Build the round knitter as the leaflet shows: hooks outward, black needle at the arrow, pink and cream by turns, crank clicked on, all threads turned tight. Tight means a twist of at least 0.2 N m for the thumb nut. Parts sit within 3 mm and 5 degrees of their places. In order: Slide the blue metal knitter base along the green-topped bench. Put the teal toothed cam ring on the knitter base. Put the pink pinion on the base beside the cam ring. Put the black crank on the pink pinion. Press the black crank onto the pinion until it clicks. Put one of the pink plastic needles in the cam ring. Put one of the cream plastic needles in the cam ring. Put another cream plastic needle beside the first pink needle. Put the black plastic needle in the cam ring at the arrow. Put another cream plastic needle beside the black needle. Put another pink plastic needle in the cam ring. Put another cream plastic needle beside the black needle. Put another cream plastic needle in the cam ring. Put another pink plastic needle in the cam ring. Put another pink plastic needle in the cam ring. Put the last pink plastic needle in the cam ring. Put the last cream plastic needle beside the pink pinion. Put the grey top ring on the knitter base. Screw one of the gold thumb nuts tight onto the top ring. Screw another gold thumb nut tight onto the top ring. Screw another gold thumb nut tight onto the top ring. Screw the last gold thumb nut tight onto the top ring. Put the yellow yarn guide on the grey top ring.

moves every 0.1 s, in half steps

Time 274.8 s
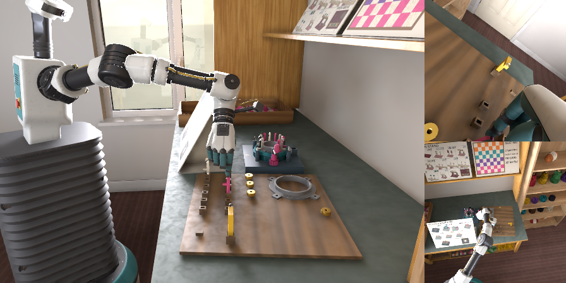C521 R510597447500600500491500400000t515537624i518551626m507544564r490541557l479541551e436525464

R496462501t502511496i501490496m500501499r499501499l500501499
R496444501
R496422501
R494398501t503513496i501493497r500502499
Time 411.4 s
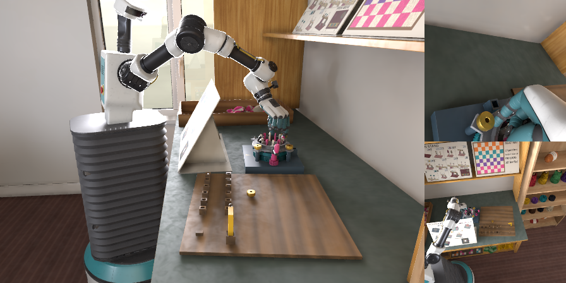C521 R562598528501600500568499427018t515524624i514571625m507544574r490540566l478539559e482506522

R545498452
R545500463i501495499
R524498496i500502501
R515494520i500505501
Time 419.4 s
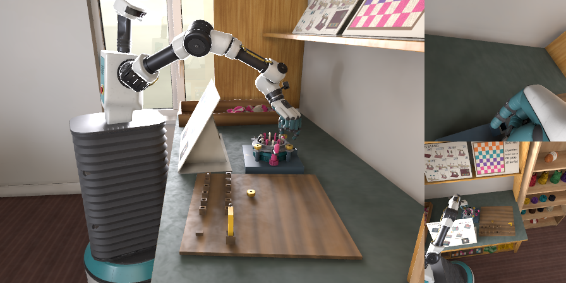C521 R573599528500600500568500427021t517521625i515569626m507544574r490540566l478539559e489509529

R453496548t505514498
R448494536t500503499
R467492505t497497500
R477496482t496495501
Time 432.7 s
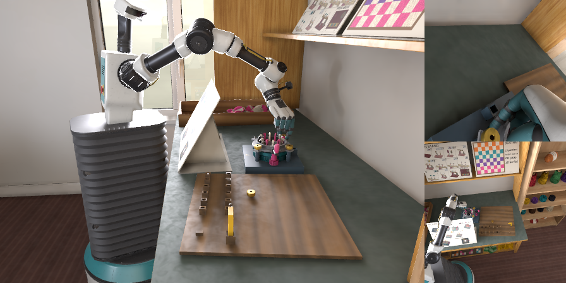C521 R568599528500600500547500411011t512528624i515565625m507545562r489543556l478541551e490508533

R496496502t501496500i499505500
Rt503492500i500508500m500499505r500498504l501499504
Rt503494500i500505500m500499506r500499504l500499503
Rt501497500i500501500m500501507r500498507l501498506
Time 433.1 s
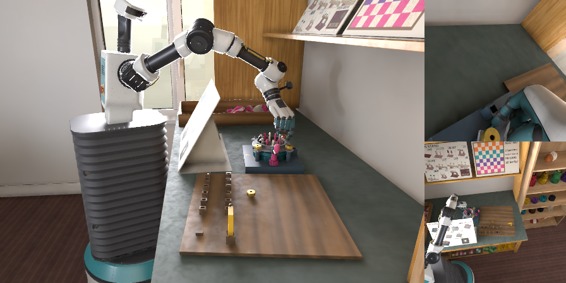C521 R568599528500600500546500411021t515521624i515572625m507544567r490541559l478540554e490508533

Rt500501500m499500506l500499503
Rm499500505r500500504
Rt500501500m500499504r500500502l501500502
Rm500500502r500500502l501500502
hold
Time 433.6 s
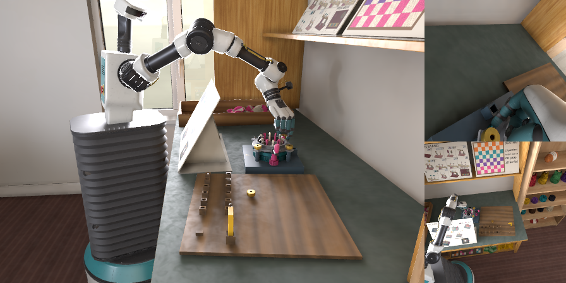C521 R568599528500600500546500411019t515523624i515571625m506544573r490540565l479539558e490508533

Rm500500501r500500502l500500502
R496486500t500499500i500501500
R496470500
R494446492500502500500i500501500
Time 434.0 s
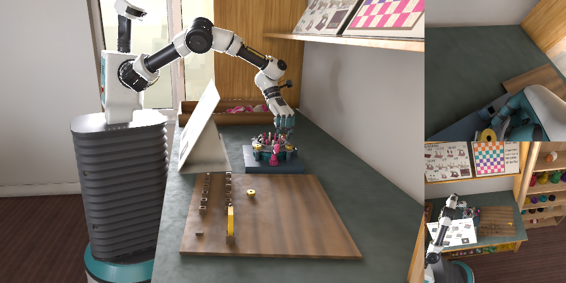C521 R568597528500600500546500411020t515522624i515572625m506543574r490540566l478539560e489507532

R489422479500508500500
R477424451500520500500
R462452416500534500500
R451482391500546500500
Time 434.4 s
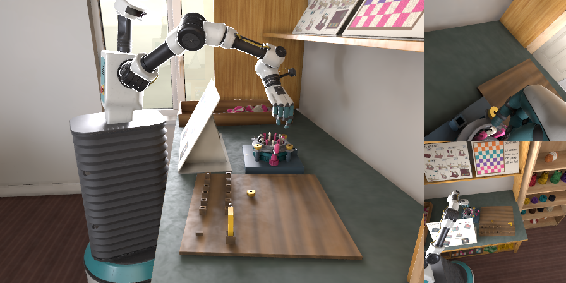C521 R563585517500600500532500405021t515522624i515572625m506544574r490540566l478539560e483504525

R445496382500550500500
R443498383498552501500
R439498385498552501500
R437496385498554501500
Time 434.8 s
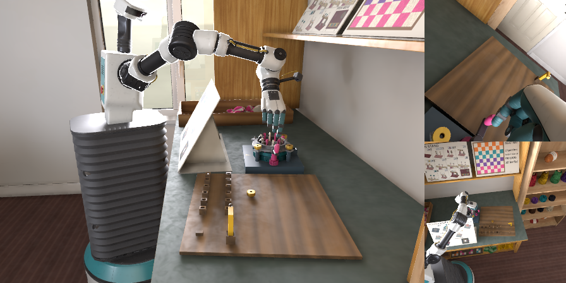C521 R553585494500600500498500400021t515522624i515572625m506544574r490540566l478539560e477511512

R435496384498556501500
R434496387498556501500
R434496387498556501500
R432496388498560501500
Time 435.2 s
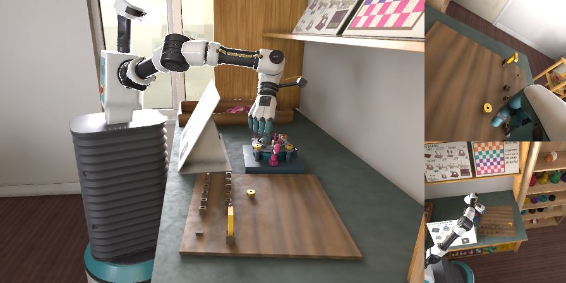C521 R540585472500600500462501408021t515522624i515572625m506544574r490540566l478539560e472519502

R430496389498562501500
R433506396498560501500
R436524403498556501500
R451552427498542501500
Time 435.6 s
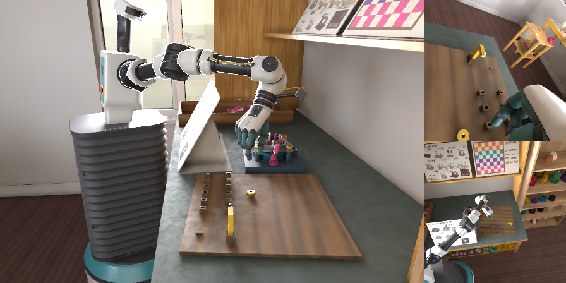C521 R530587454500600501432501426021t515522624i515572625m506544574r490540566l478539560e472526500

R473584462498524501500
R489600490
R494594502
R494566502
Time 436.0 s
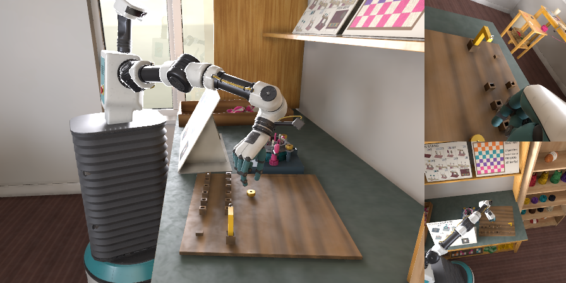C521 R527607449499600500425499434021t515522624i515572625m506544574r490540566l478539560e478535502

R493532503
hold
hold
hold
hold
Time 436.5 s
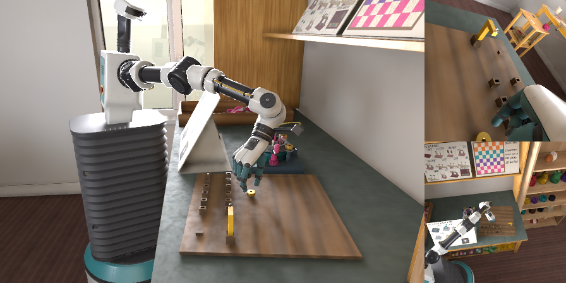C521 R527610449500600500425500434021t515522624i515572625m506544574r490540566l478539560e478537503

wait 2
R493494505
hold
R493494505
hold
R493494503
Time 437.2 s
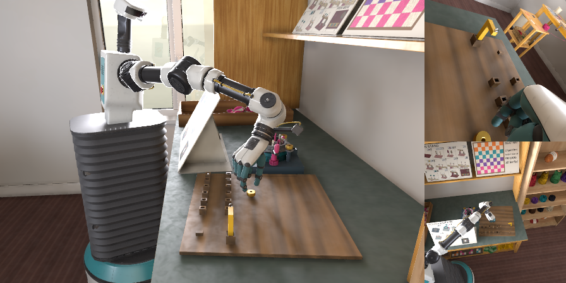C521 R527610449500600500425500434021t515522624i515572625m506544574r490540566l478539560e478537502

R493496503
R493504503
R493516503
R494522502
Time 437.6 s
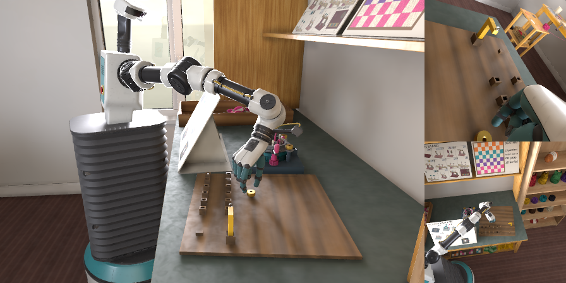C521 R527611449500600500425500434021t515522624i515572625m506544574r490540566l478539560e479537503

R495522504
R495512504
hold
hold
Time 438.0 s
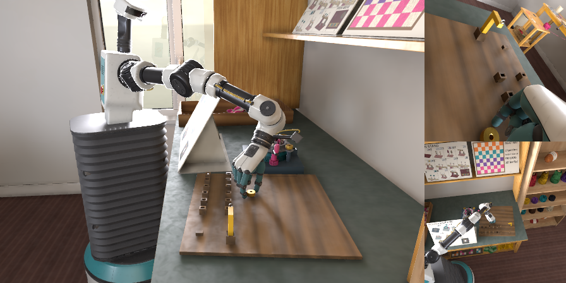C521 R527615449500600500425500434021t515522624i515572625m506544574r490540566l478539560e480539503

Rt500505500i500495500
hold
Rt500505500i500495500
Rt500504500i500495500
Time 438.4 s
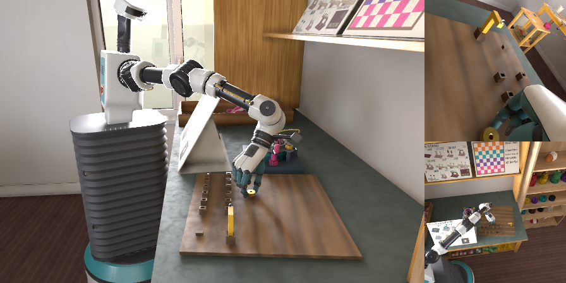C521 R527615449500600500425500434014t515526624i515568625m506544574r490540566l478539560e480539503

Rt500504500i500495500
Rt500504500
Rt500503499i500496499r500500499
Rt501507498i501492498m500500497r500500497l501500498
Rt501511497i502489497
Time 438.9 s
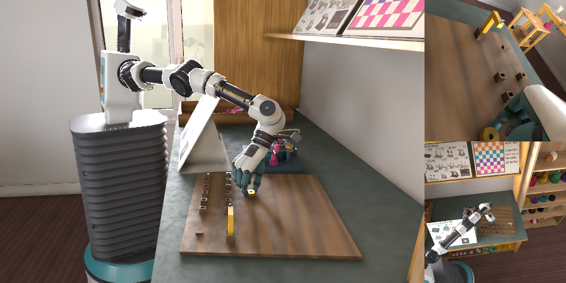C521 R527615449500600500425500434011t515528624i515565626m506544574r490541565l478539559e480539503

Rm500500497r500500497l501501497
Rt501512497i502488497m500500497r500500497
Rm500500497l501500498
Rm500500497r500500497l500500498
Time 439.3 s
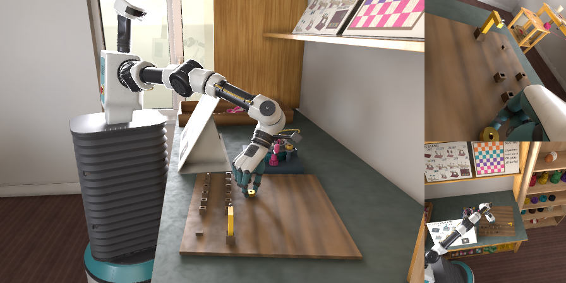C521 R527615449500600500425500434010t515529624i516564626m507544570r490541562l479540556e480539503

Rm500500497l500500498
R494482502
R494452502m500500497r500501497l500501498
R493418505
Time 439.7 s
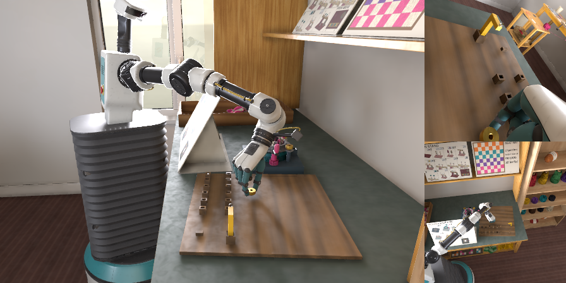C521 R527612449500600500425500434010t515529624i516564626m507544566r490541559l478540554e479538503

R493388505m500500497r500501497l500501498
R493376514
R496380532500500500500
R501406563m500501499r500501499l500501499
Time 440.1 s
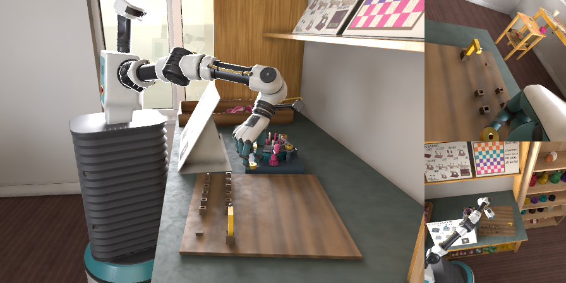C521 R527590451500600500425500434010t515529624i516564626m507544564r490541557l478541552e473528500

R507446597
R513480625
R515496635
R517498634
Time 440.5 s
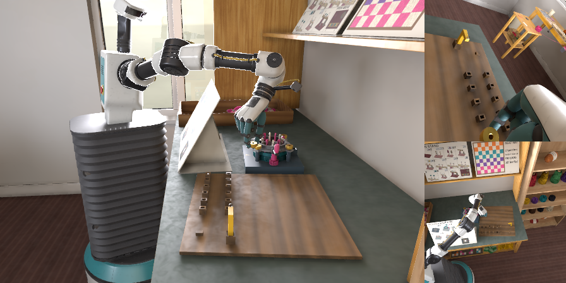C521 R530584472500600499425500434010t515529624i516564626m507545563r490542556l478542551e472522501

R517496634502498499500
R517496634
R517498634
R519498635
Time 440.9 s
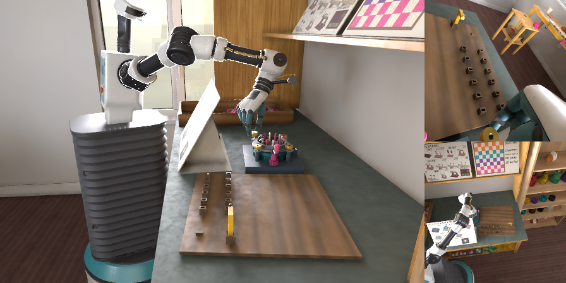C521 R534584498500600499426500433010t515529624i516564626m507545563r490542556l478542551e477513510

R519498634
R519504629
R516516624
R514534598502498499500
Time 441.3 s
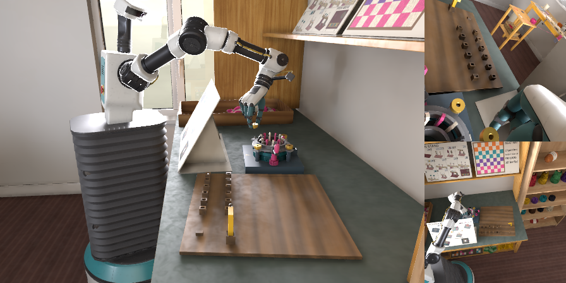C521 R538585522500600499426499433010t515529624i516564626m507545563r490542556l478542551e486507526

R508552560
R501554522
R497534503
hold
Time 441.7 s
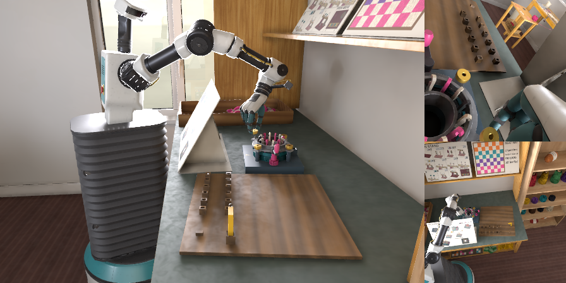C521 R539594530500600499427499432010t515529624i516564626m507545563r490542556l478542551e490509532

Rt502512497r500501500
hold
hold
hold
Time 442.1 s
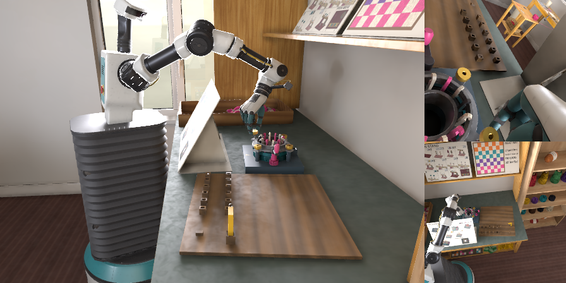C521 R539594530500600500427500432010t515529624i516564626m507545563r490543556l478542551e490509532

R500498500
R501498497
hold
hold
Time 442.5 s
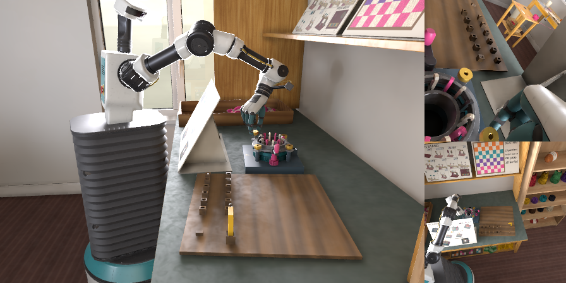C521 R540595529500600500427500432010t515529624i516564626m507545563r490543556l478542551e490509532

hold
R496498502
R497502503501500502500
R497506503502500504500
R499508503
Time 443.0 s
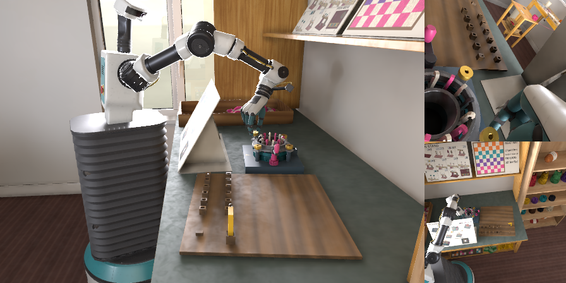C521 R540596530499600500427499432010t515529624i516564626m507545563r490543556l478542551e491510532

R498508501
R496508502
R496506502
hold
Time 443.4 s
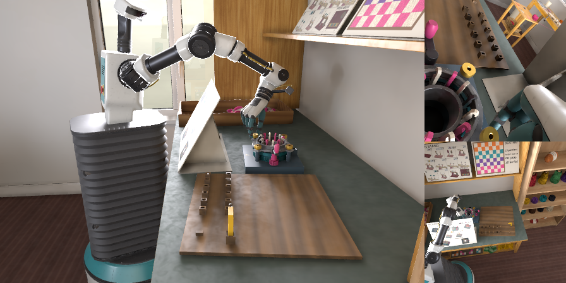C521 R540598530499600500427499432010t515529624i516564626m507545563r490543556l478542551e492511533

hold
R498498501t502511498i501489497
R500496500t500505499i500495499
R502496499t500499500i500501500
Rt500497500i500502500
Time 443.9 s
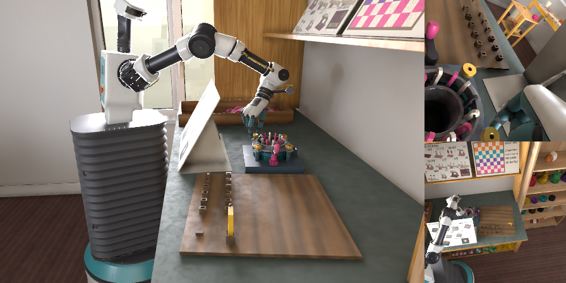C521 R540598530499600500427499432012t515528624i515566626m507545563r490543556l478542551e492512533

R507498491499500498500t501495500i501504500
R513496486498500496500t500495500i500505499m500500502r500499502l500499501
R525496498t500498500m500499506r500500504l501498505
R528496519i500502500r500499504l500499503
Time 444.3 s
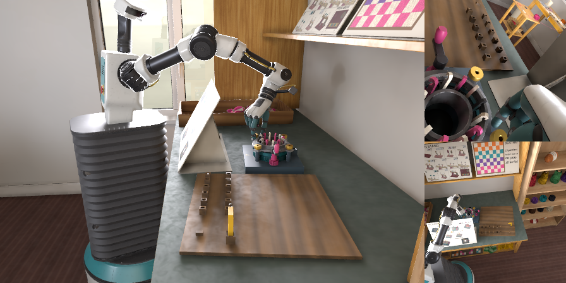C521 R544598528500600500426500432018t515524624i515571625m507544567r490542559l478541554e493513534

R513496525i499500500m500500506r500497504l501498505
R490496517m500500506r500498504l500500503
R475496517i499494499r500499505l500500502
R470496526i499492499l500500502
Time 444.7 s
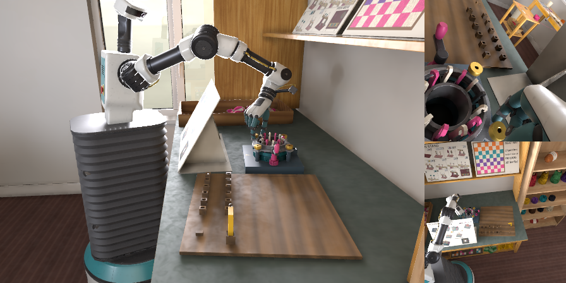C521 R543598531500600499427500432021t515524624i515577626m507544573r490540564l478540557e494512536

R479496533502502499500i499490499
R483496527i500488499
R467496490i501488498
R450496454i502489498l501499501
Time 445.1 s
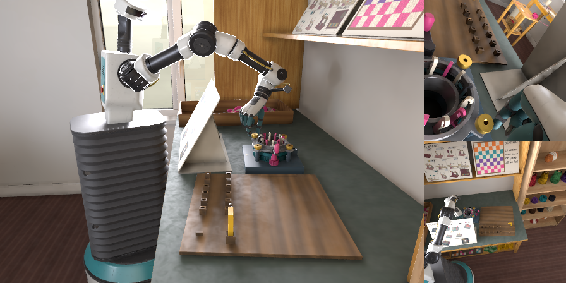C521 R538598533500600500426500432015t515524624i515566625m507544574r490540566l478540559e492510535

R462498451i501495499
R493498473i500503501
R515496485i499506501
R523498482t505507499
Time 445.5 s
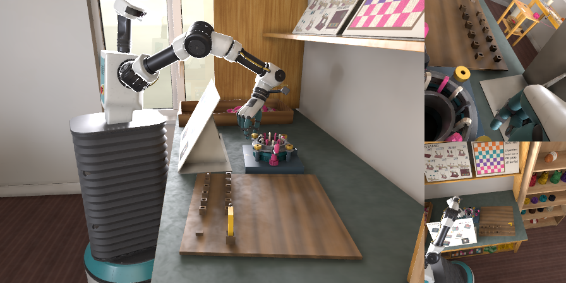C521 R537598527500600501427501432022t508518625i515568625m507544574r490540566l479539560e489510528

R517498473t508508499
R511498476t510510499
R527496508t508513499i500501500
R545496544t504513498
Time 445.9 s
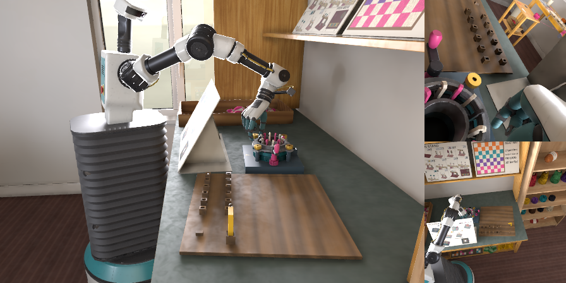C521 R542598525500600501426501433015t517526624i515570625m507544574r490540566l479539560e491512529

R533494551t503508499
R501496532t500501500
R476496521t497496501
R470496526t496494501i499494499
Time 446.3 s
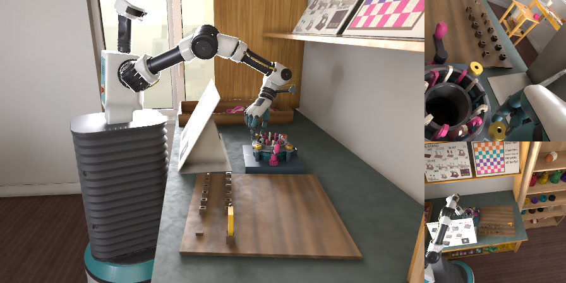C521 R543598531500600500426500432017t517527624i516577626m507544574r490540566l479539560e494512536

R479496531i499491499
R485496526i500489499
R468498492i500489499
R448498455i501490499
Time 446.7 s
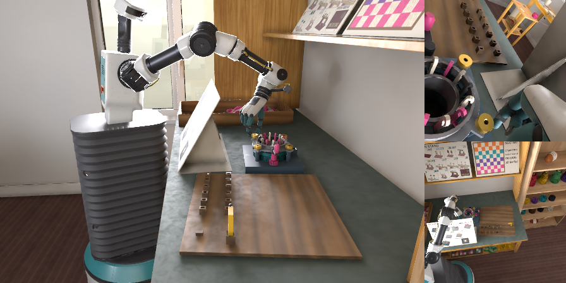C521 R538598533500600500426500432016t515524624i515567625m507544574r490540566l479539560e492510535

R460498452i501495499
R493496473i500502500
R518496486i500504501
R523496482t505506500i500505501
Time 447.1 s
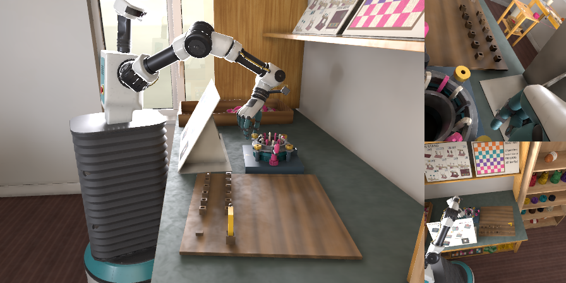C521 R537598528500600501426501432022t508519624i515568625m507544574r490540566l479539560e489510528

R517496473t508507500
R510498474t510509500
R527498506t509513499
R545496544t505513498
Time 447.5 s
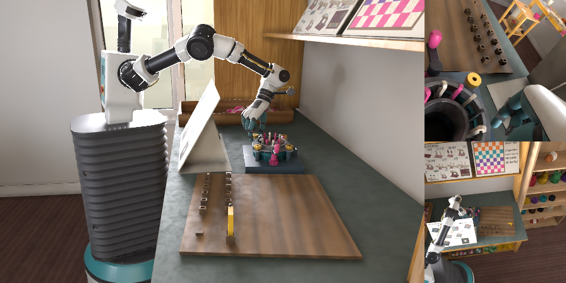C521 R542598525500600501426500433016t517526624i515570626m507544574r490540566l479539560e491512529

R536494552t503508498
R504496533t501501500
R476498519t497496500
R469496524t496494501i498493499
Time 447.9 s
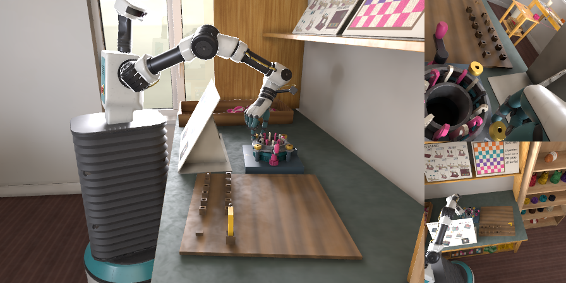C521 R543598531500600500426500432017t518527624i516576626m507544574r490540566l479539560e494513536

R477496532i499491499
R484496529i499490498
R468496492i500489498
R450498454i500490498
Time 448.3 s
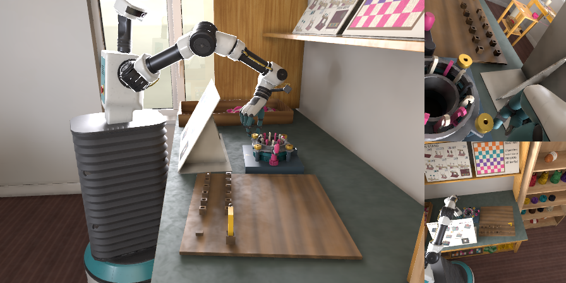C521 R538598533500600500426500432016t515524624i515567625m507544574r490540566l479539560e492510536

R461498449i500496500
R493498473i500502501
R516496487i500504501
R523496482t505507500
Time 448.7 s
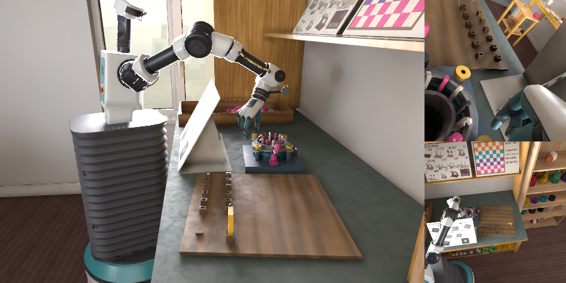C521 R537598528500600501426501432022t509518624i515568625m507544574r490540566l479539560e489510528

R517496473t508508500i500502500
R510498474t509510499
R527498506t508513499i500501500
R545496544t504513498
